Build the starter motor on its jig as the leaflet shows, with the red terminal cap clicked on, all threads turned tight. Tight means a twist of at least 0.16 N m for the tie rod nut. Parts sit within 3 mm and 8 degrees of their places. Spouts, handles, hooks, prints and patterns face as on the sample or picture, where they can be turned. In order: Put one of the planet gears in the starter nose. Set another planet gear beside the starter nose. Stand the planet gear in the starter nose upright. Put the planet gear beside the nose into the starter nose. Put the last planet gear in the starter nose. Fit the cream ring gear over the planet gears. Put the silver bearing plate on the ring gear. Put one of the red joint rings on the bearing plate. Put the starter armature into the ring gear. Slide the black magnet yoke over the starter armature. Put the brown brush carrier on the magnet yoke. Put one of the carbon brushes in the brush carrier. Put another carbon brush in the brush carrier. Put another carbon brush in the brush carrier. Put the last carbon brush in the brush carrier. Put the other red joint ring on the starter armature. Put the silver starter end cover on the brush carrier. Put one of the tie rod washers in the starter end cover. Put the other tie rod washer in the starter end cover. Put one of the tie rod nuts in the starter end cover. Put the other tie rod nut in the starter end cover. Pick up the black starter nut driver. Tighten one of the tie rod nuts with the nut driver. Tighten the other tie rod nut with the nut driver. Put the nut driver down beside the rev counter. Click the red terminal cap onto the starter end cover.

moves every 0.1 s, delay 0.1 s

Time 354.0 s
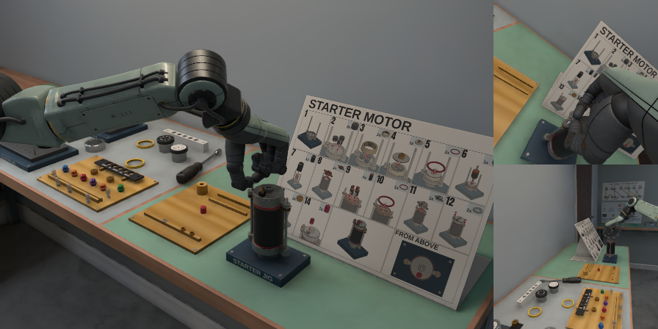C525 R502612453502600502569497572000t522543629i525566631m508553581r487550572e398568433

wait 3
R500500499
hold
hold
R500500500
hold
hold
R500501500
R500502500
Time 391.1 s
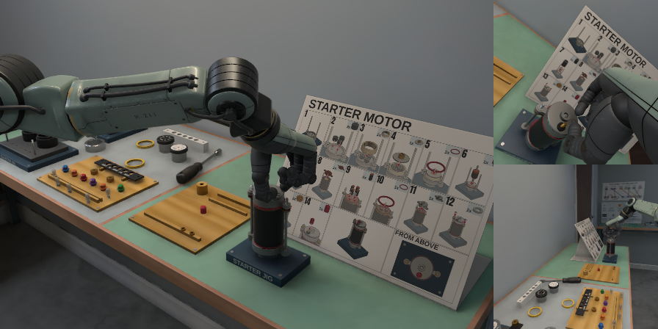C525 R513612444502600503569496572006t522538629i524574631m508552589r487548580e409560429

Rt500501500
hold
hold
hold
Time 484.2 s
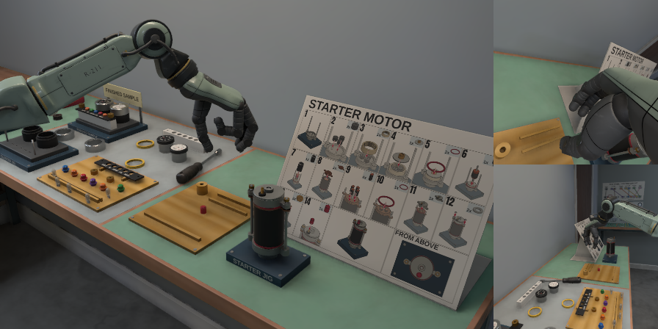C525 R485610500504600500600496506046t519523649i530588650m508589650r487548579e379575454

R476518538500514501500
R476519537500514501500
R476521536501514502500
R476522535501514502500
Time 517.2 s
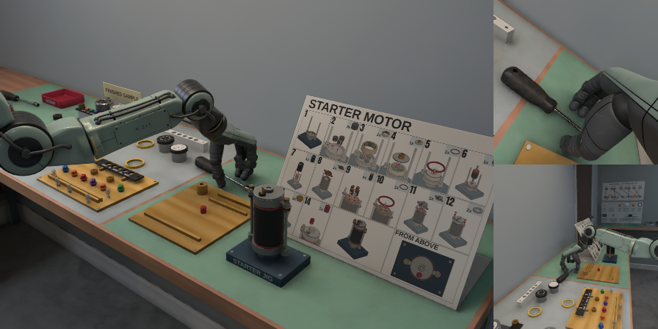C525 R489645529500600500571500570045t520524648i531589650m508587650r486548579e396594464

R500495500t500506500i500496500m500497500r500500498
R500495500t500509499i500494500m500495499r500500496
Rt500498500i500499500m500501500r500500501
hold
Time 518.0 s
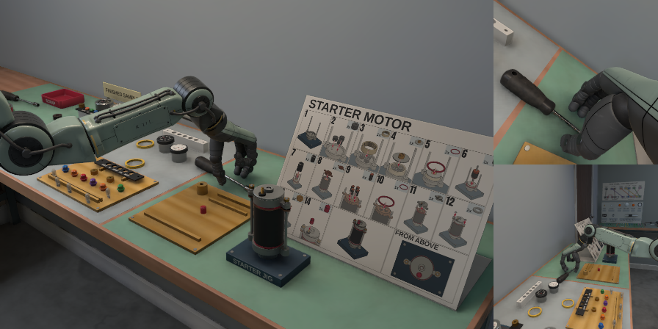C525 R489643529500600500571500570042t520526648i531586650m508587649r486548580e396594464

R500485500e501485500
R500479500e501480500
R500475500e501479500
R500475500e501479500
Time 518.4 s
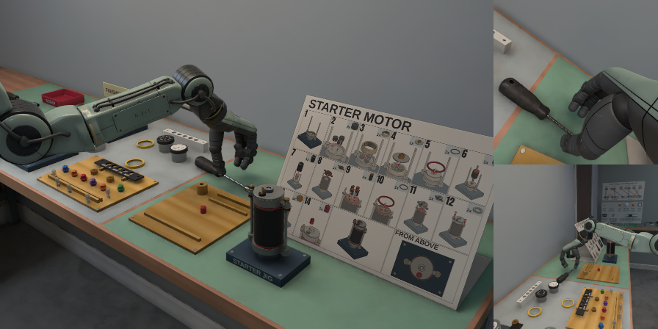C525 R489634530500600500571500570042t520526648i531586650m508587649r486548580e396586464

R500479500e501479500
R500480499e500479500
R500479499e500479500
R500479500e500479500
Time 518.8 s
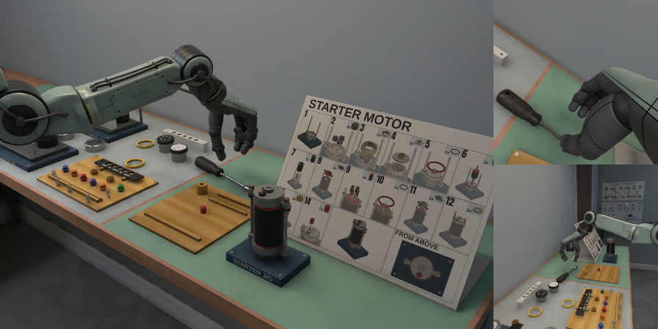C525 R489626529500600500571500570042t520526648i531586650m508587649r486548580e396579464

R499480500e500479500
R500480500e500479500
R500482500e500479500
R500487500e500481500
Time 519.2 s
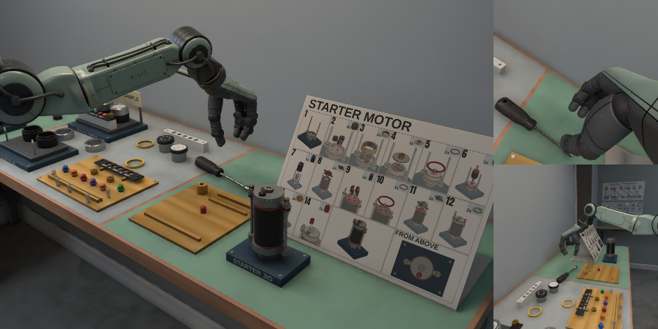C525 R489617529500600500571500570042t520526648i531586650m508587649r486548580e396570464

R500494500e500489500
hold
hold
hold
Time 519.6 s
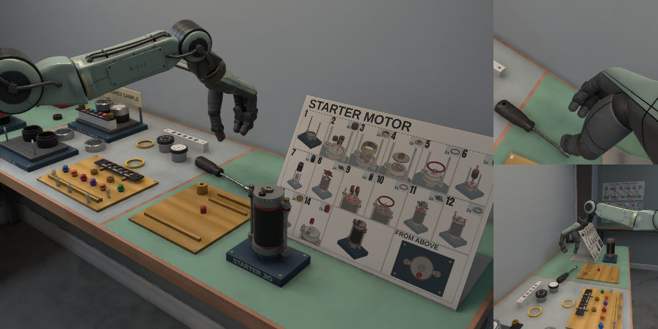C525 R489615529500600500571500570042t520526648i531586650m508587649r486548580e396565464

hold
R494504505
R488510513500501500500
R481517522500503500500
R476522528500503500500
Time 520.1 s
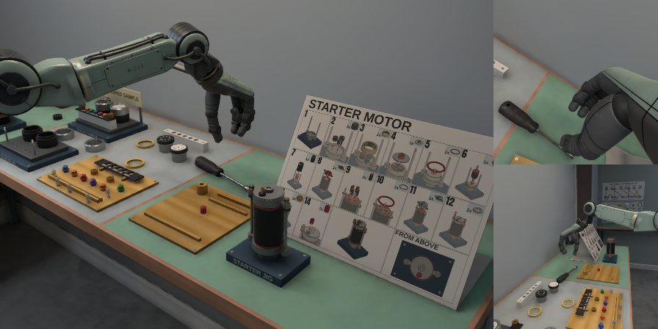C525 R486618533500600500572500570042t520526648i531586650m508587649r486548580e393566465

R473525531500503500500
R475524529501504500500
R481518522
R487511514500502499500
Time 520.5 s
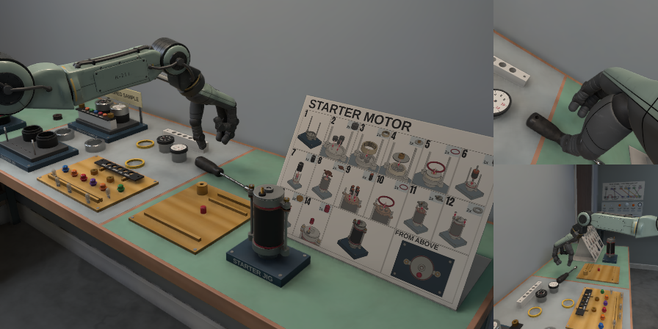C525 R475628546499600500575501566042t520525648i531587650m508587649r486548580e388567469

R493505507
hold
hold
hold
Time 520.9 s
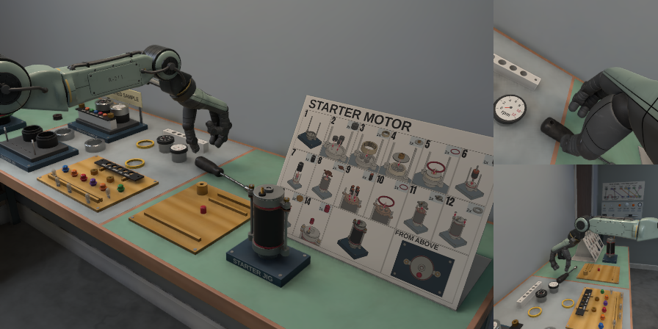C525 R472630549501600500576500565042t520525648i531587650m508587649r486548580e386568470

hold
R500499500
R500499501
R500499501
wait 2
R500506500500499501500
R500514500
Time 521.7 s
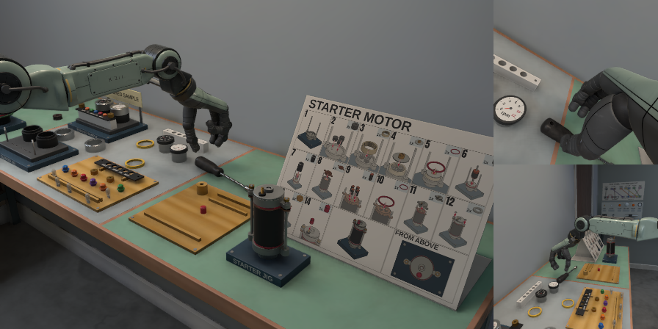C525 R472630549500600500576500565042t520525648i531587650m508587649r486548580e387568470

R500520500
R500522500501499500500
R500519500
R500515500
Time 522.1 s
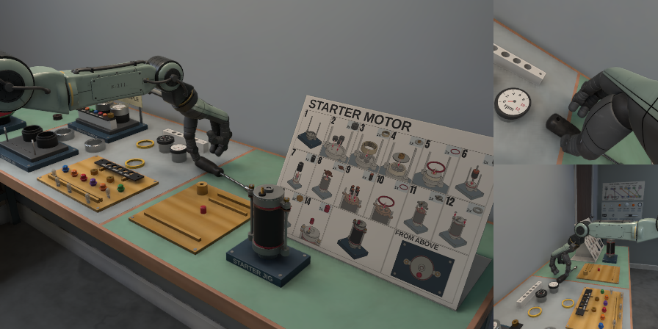C525 R472639549499600500575500566042t520525648i531587650m508587649r486548580e388567471

R499512500
R499510500
R500505500
hold
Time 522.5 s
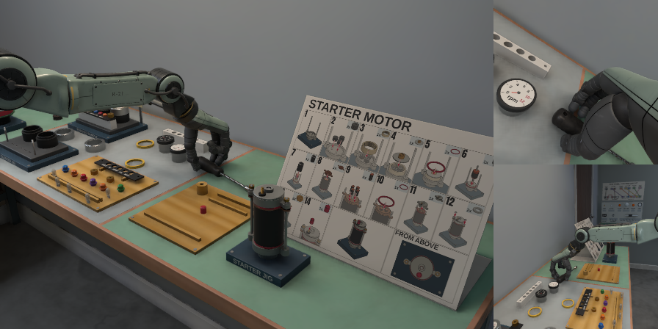C525 R472644549499600500575500566042t520525648i531587650m508587649r486548580e389566472

hold
Rt500503500i500497500m500497500
Rt500506500i500494500m500494500
Rt500509500i500491500m500491500
Rt500510500i500490500m500490500
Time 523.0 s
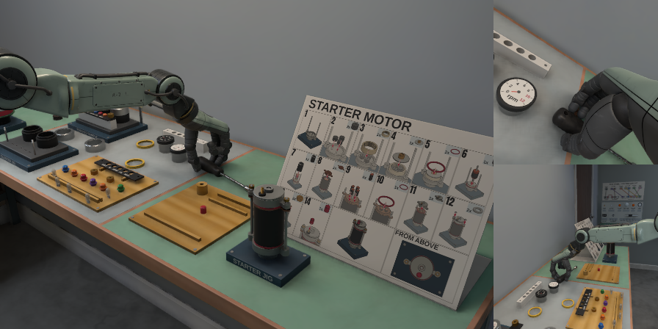C525 R472644549499600501575500566034t520530648i531582650m508583650r486548580e389566472

Rt500501500i499500500m500500499r500500499
Rt500502499i500502499m500502499r500500496
Rt500506498i500499499m500499499
Ri500495500m500496500r500500496
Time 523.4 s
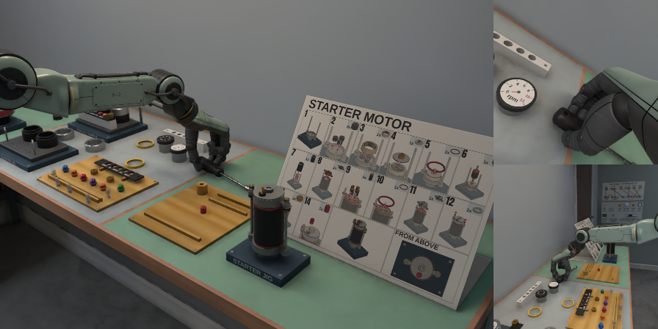C525 R472644549499600500575500566029t520533648i531580649m508580649r486548577e389566472

R500500500m500495500r500500497
Rr500500497
Rr500501497
R500497499i500497499
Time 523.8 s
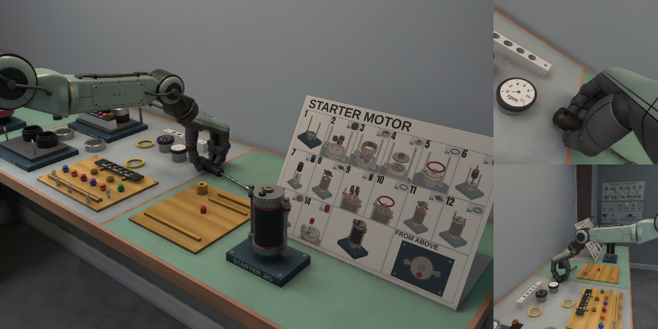C525 R472644549499600501575500566027t520533648i531578650m508578650r486549574e389566472

R502490498501500501500r500501498
R503484497
R503481496502500501500
R503481495
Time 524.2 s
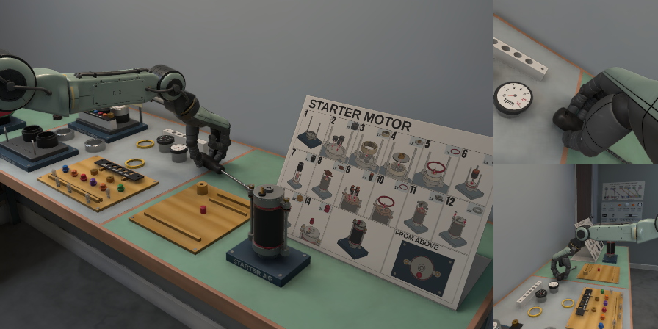C525 R473639548498600502575500566027t519532648i531578650m508578650r486550571e388567470

R504481495501500502500
R505481495501500502500
R506481495501500501500
R506481494501500501500
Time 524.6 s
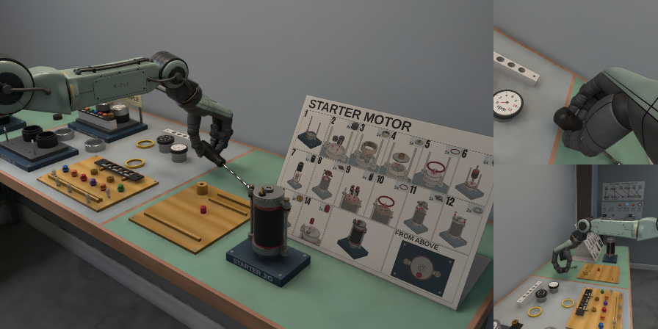C525 R475631546496600504575500566027t519532648i531577650m508579650r486550571e389567468

R506481493
R506482493t501506499
R507483492499500499500
R507484492498500498500
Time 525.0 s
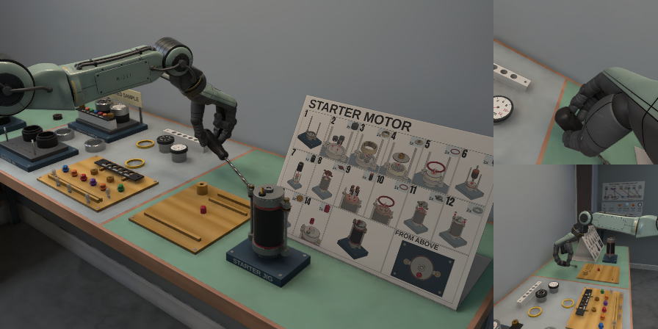C525 R477624544496600505575500566026t519532648i531577650m508578650r486550571e390567467

R507485492497500498500
R507485491496500497500
R508485491495500496500
R508487491494500496500
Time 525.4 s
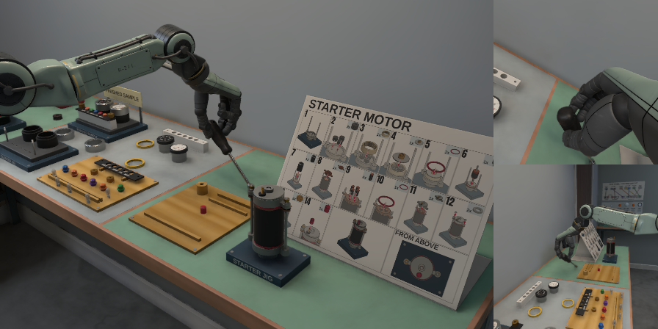C525 R481616539500600500575500566025t520533648i531578650m508577650r486550571e391567467

R508488491494500495500
R507490491494500495500
R506491492494500495500
R506491492494500495500
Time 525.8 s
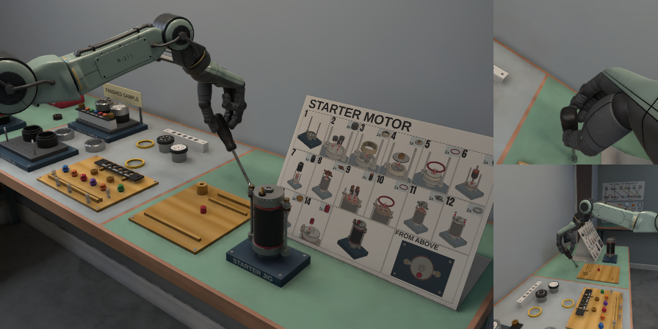C525 R484612535506600493575500566024t520534648i531578650m508576649r486550571e391567467

R506493492494500495500
R507494493495500495500
R507494493495500495500
R506494492494500495500
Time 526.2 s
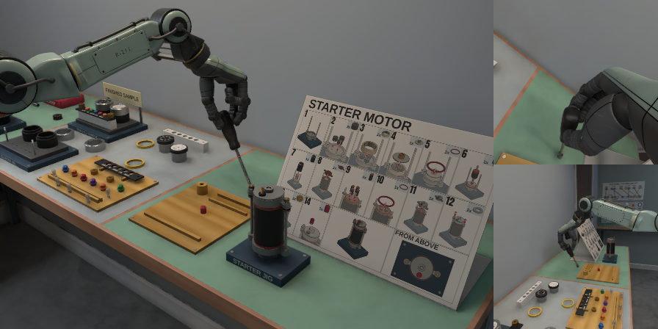C525 R487609532514598484575500566024t520534648i531578650m508576649r486550571e391566468

R506495493494500495500
R505496494494500496500
R504496494495500496500t502504500
R503497496497500497500
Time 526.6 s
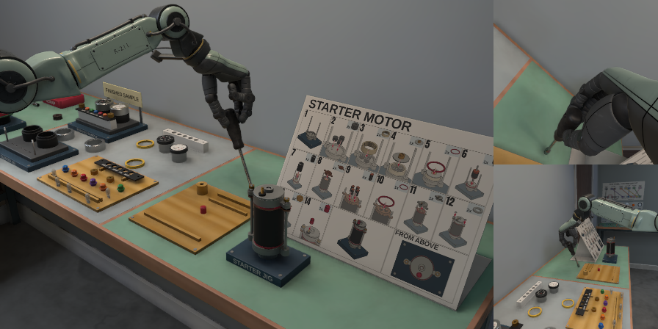C525 R490606528521595476575500566024t520534648i531578650m508576649r486550571e391566469

hold
Rt501505499i499496499m500499500
R500500500
hold
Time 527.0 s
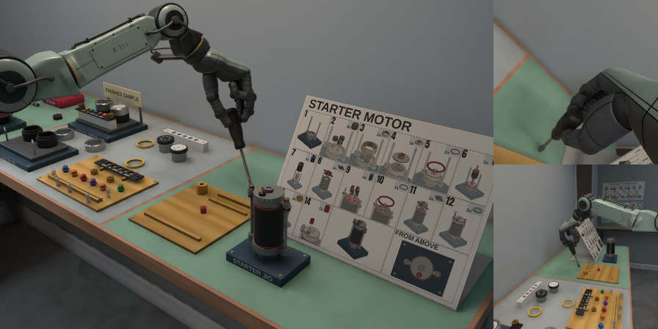C525 R491605527523594474575500566024t521534649i531578650m508575649r486550571e390566469

Rt501510498i499493498m500497499r500500501
Rt502518495i498489497m500494497r500501500
Rt502522493i498487496m500492496r500501499
Ri498486496m500495498r500501497
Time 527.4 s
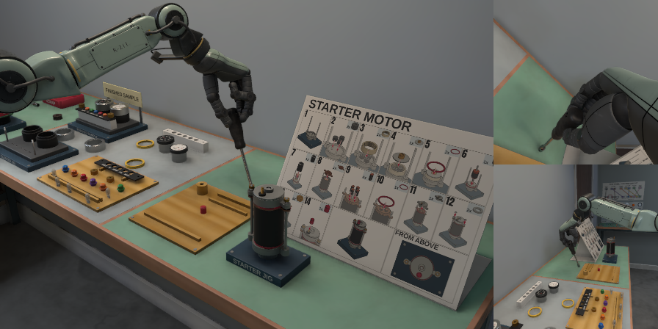C525 R491605527523594474575500566019t520536648i531579650m508570647r486550571e390566469

Rt503520494i498484496r500501497
hold
Rm499497499
hold
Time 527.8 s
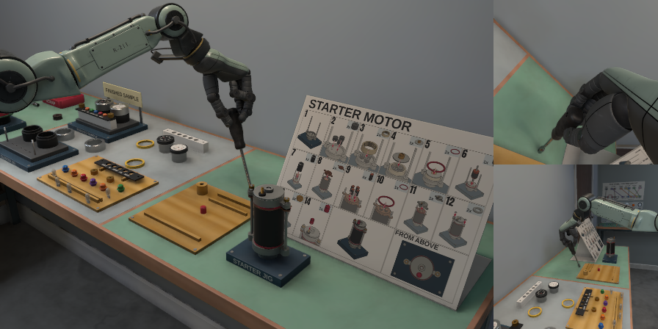C525 R491605527523594474575500566018t520537648i531579651m508569647r486552568e390566469

hold
R497502503502500502500t503514496i498488496m500500501r500500499
R495503506504500504500t503511497i498489497m501502501
R493505508507500506500t503508498i498491497m501503501
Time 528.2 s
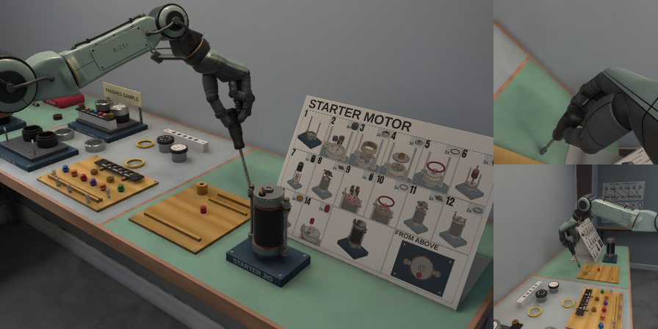C525 R490606528520595476575500566018t519537648i531579651m507569647r486552567e391566469

R491507510509500507500t503506499i498491498m500503501
R490510511509500508500t502505499i498491498m500503502
R489512512509500508500t500503499i499493498m500505502r500500501
R489514513510500508500t499503499r500499502
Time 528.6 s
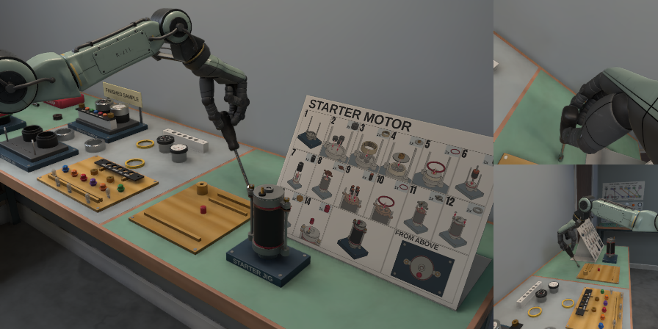C525 R485610534509599489575500566021t521535649i531580651m507571648r486552567e391566468

R488516514510500508500m501504502r500499503
R488519514509500508500t499503499r500499503
R487523514508500507500r500499503
R488525514506500504500
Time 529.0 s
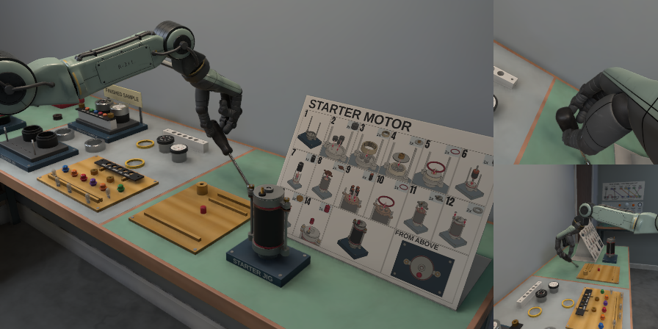C525 R480618540499600500575501566024t520534649i531578650m508574649r486550570e391567467

R488526513504500502500t501505499
R490526512501500501500i499496499
R491526510500500499500
R493524508499500498500m500499500
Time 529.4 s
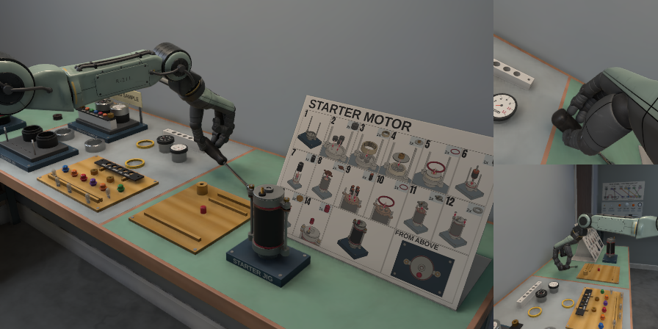C525 R475631546496600504575500566023t520534648i530577650m508575649r486550572e389567468

R495521505
R497518505499500498500t500505499m500498499
R496519504498500498500t499503500i500499500m500500499
R496517503r500500499
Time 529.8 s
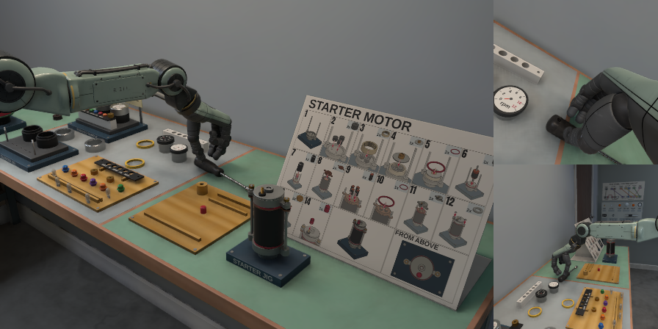C525 R473640548498600502575500566017t520537648i530574649m508573649r486550572e389566471

R497516502499500499500
R498517501
R499517500499500500500t502503500
hold
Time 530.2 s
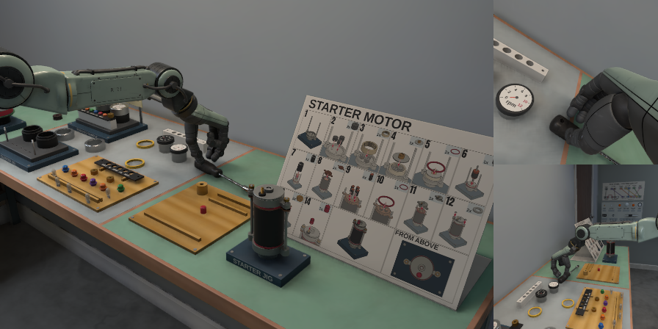C525 R472640549500600501575500566017t517538648i530574649m508574649r486550571e389566472

hold
R500516499r500501500
hold
hold
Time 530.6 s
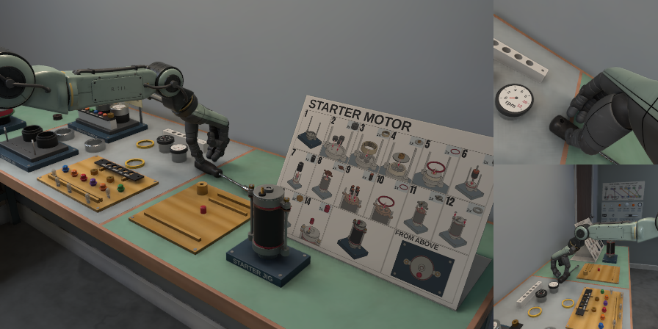C525 R472640549500600500575500566018t517537648i530574649m508574649r486550571e389566472

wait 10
R500512499t502502500
R500507499t502497501i501505501m500505501r500499503
R500502500t502490501i501510500m500510501r500499506
R500497500t502488501i500512500m500512501r500499507
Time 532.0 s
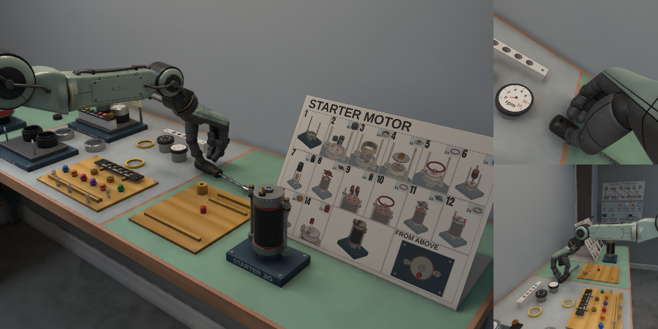C525 R472640549499600500575501566019t518538647i530575650m508575649r486550572e389566472

R499494499t502489501r500499506
R499491499
Rt500498500
R500498500
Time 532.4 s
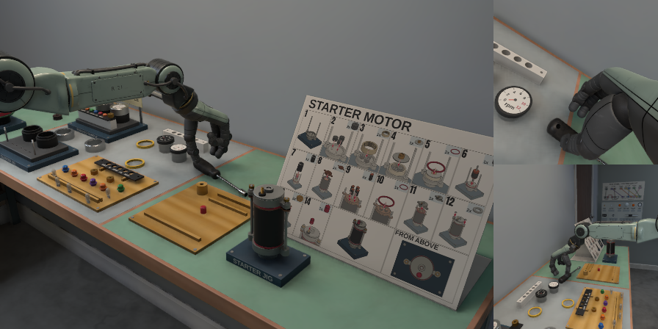C525 R472637549499600500575500566043t520525649i530587650m508587650r487549580e388567471

hold
hold
R499502498500502500500t500502500i500499500m500498500
R499503495500504500500i501500500m500499500
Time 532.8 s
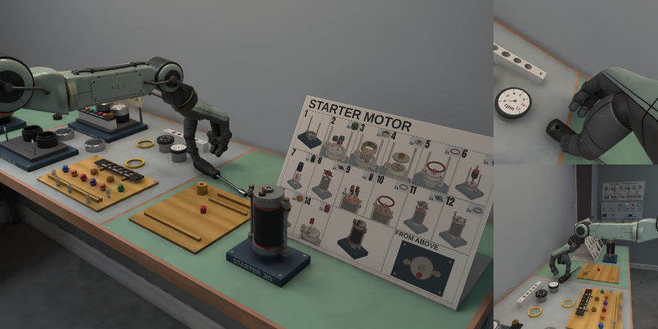C525 R472637549500600500576500565043t520525649i530587650m508587650r487549580e387567470

R498506495500504500500t500506499i500498500m500497499r500500497
R499509496500504500500t500501500m500499500r500499500
R499512497t500502500i500499500m500499500r500499500
R500513499t500499500r500500501
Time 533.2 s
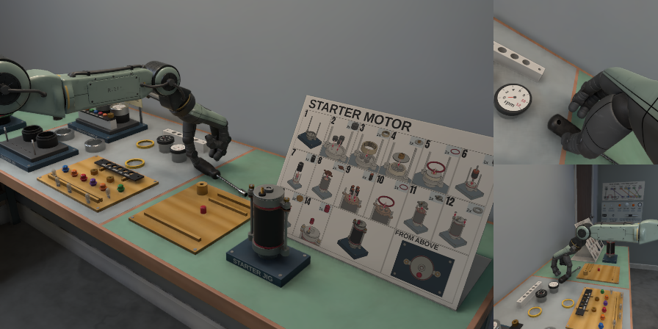C525 R472640547499600500579500561038t520528648i530585650m508585649r487548579e386568470

R500511500t500499500
R500508500
R500505500
hold
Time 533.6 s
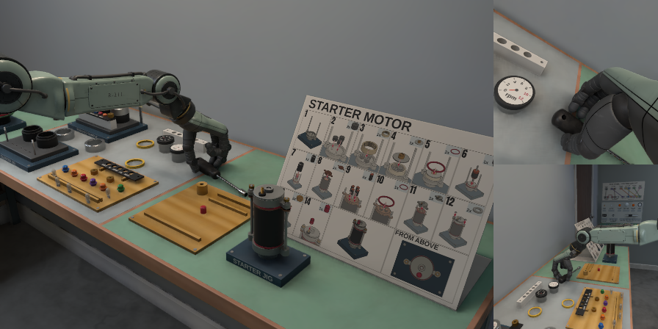C525 R471645547499600500579500561039t520527648i531585650m508585650r487548579e387567470

hold
Rt500503500i499498500m499498500
Rt499502501
hold
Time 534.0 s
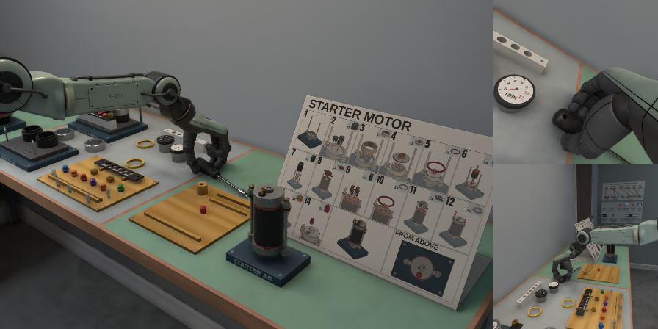C525 R472645547499600500579500561038t520528648i531585650m508584650r487548579e387567470

Rt498501500i499498500m499498500
Rt498503500
Rt499504500
Rt501504500i499498500m499498500
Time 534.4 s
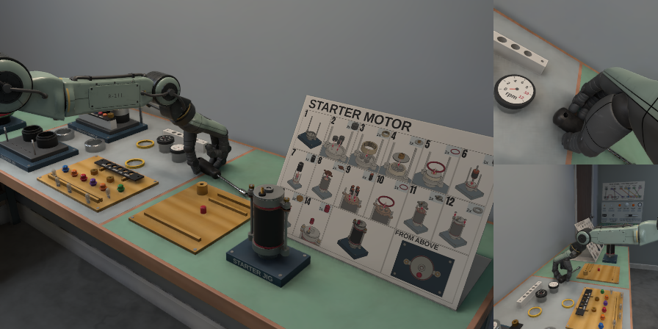C525 R472645547499600500579500561034t518530649i529582650m507582650r487548579e387567470

Rt502504500
Rt502506499
Ri499498500m499498500
hold
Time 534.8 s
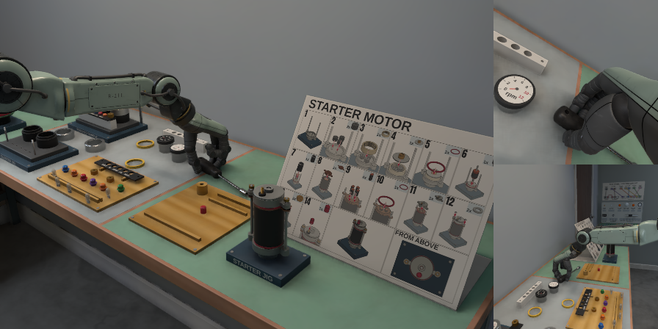C525 R472645547499600500579500561028t519533649i528581650m506580650r487548579e387567470

Ri499498500m499498500
Rt501504500i499499500m499500500
Rm500501500
hold
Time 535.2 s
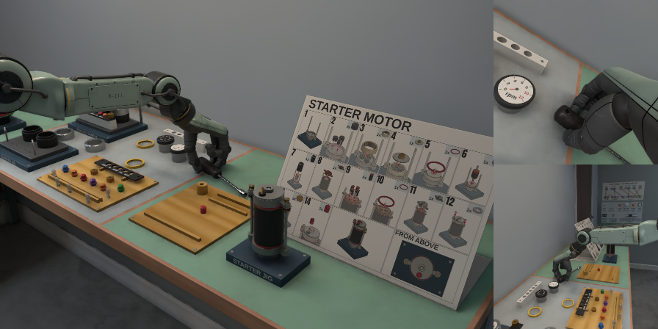C525 R472645547500600500579500561027t519535649i527581650m504580650r487548579e387567470

Ri500498500m501501500
Ri500497499
Ri501497499
hold
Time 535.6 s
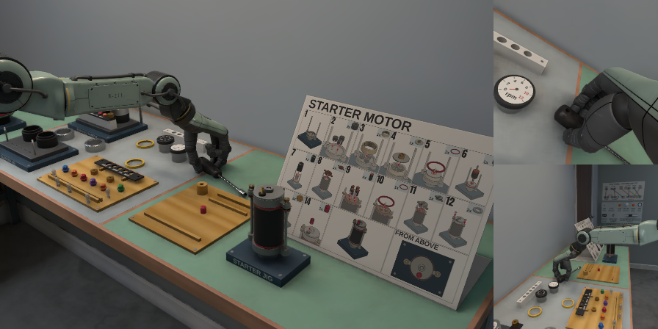C525 R472645547500600500579500561028t519535649i527582650m505582650r487548579e387567470

hold
hold
hold
R501493499i499499500m500499500
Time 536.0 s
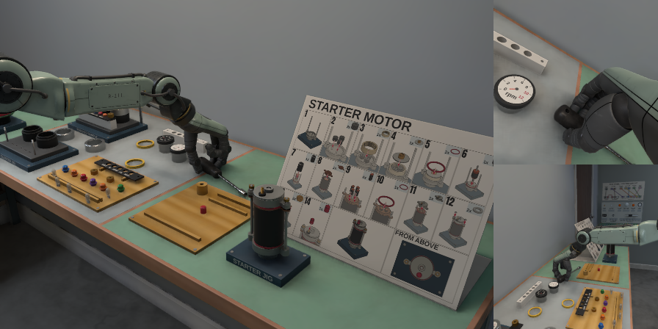C525 R472645547499600500579500561028t519535649i528581650m505582650r487548579e387567470

R501486498501500501500
R502482498502500501500
R503481496502500501500
R504480495502500501500t500503500i500497500m499498499
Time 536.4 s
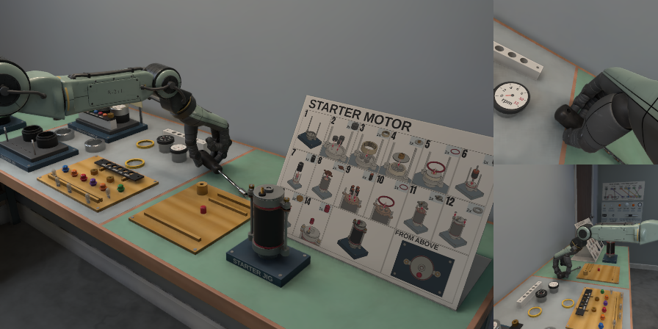C525 R472639546499600502579500561028t519535649i527582650m505582650r487548579e386568469

R504480495502500501500
R504481495501500501500
R504481495501500501500
R505482493501500501500
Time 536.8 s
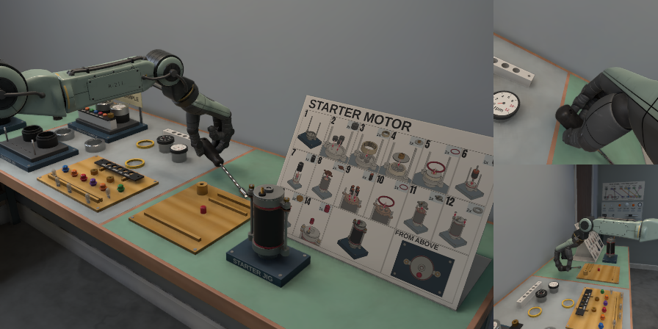C525 R474630544497600505579500561028t519535650i527581651m504581650r487548579e386569467

R506482492
R506483492
R506483492499500500500
R506484491497500499500
